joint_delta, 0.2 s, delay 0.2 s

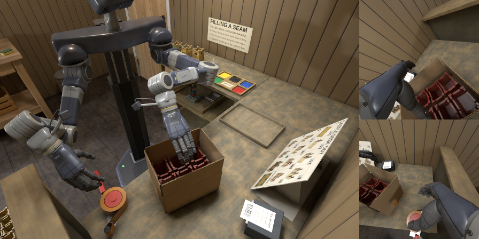R joints 31 62 -16 77 52 -107 17, 571 -244 299, -16 49 -86, 99 7 -14, 85, tips 15 -2 124, 21 96 125, 4 101 125, -12 101 122, -28 101 104. L joints 15 89 -72 79 50 -87 51, 606 35 289, 5 7 -100, -100 9 -5, 96, tips 15 30 112, 21 -124 112, 4 -126 112, -13 -124 110, -29 -120 90. Torso joints 612. Base. Camera 1048 -147 862, -67 31 -67, 44 90 -3

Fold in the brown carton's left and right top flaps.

R469475487545476512548480t500513500i500490500m500492500r500492500l499504498 L531505541389649500177500t500497502i500505504m500507505r500504503l501504504 B500500500
